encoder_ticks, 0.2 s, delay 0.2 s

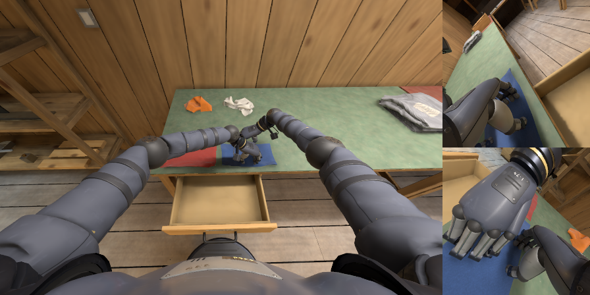R joints 66 15 -80 27 115 -68 -93, 635 -139 816, 0 0 -100, -3 100 0, 44, tips 15 17 125, 21 76 125, 4 76 125, -13 77 121, -27 79 109. L joints 66 -1 -97 53 101 -42 -46, 531 -142 815, 0 0 -100, -3 100 0, 44, tips 15 -17 124, 21 -76 125, 4 -76 125, -13 -76 122, -28 -78 109. Torso joints 748. Base. Head 0 52. Camera 124 0 1453, 62 0 -79, 0 -100 0
2794,2215,1137,2359,3362,1274,989,44,15,17,125,21,76,125,4,76,125,-13,77,121,-27,79,109,2804,2035,949,2646,3201,1573,1520,44,15,-17,124,21,-76,125,4,-76,125,-13,-76,122,-28,-78,109,748,0,0,2048,2048,2639

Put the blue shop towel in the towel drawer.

2793,2209,1138,2346,3363,1271,982,34,15,23,125,21,72,126,4,70,125,-13,72,121,-28,75,109,2802,2032,949,2641,3203,1570,1516,34,15,-23,124,21,-72,125,4,-72,125,-13,-70,122,-28,-73,109,748,0,0,2048,2048,2639
